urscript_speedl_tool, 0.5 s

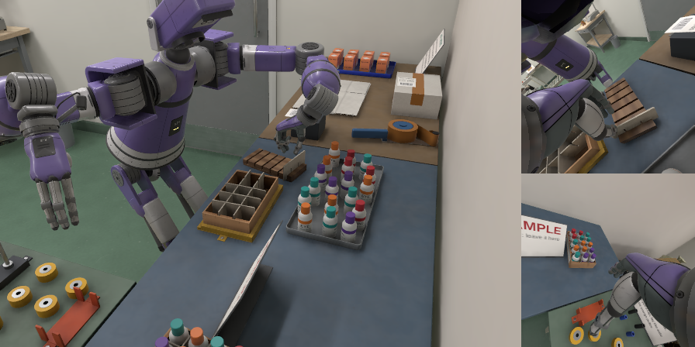R -379 467 647, 0 100 0, 40 0 -92, 96, tips 15 -12 123, 21 106 124, 4 106 125, -13 107 122. L 82 634 1151, -1 100 0, 83 0 -55, 22, tips 15 -28 124, 23 -65 125, 7 -65 125, -10 -41 66. Base. Camera 741, -1 53 85, 100 2 0

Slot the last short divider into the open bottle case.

speedl(in_tool([0.000, 0.000, 0.000, 0.00, 0.00, 0.00]), a=5) # right
rq_move(0) # right
set_thumb([0.000, 0.000, 0.000]) # right
set_index([0.000, 0.000, 0.000]) # right
set_middle([0.000, 0.000, 0.000]) # right
set_ring([0.000, 0.000, 0.000]) # right
speedl(in_tool([0.036, 0.006, 0.032, 0.00, 0.01, 0.08]), a=5) # left
rq_move(198) # left
set_thumb([0.000, 0.000, 0.000]) # left
set_index([0.000, 0.000, 0.000]) # left
set_middle([0.000, 0.000, 0.000]) # left
set_ring([0.000, 0.000, 0.000]) # left
set_base([0.000, 0.000, 0.000])
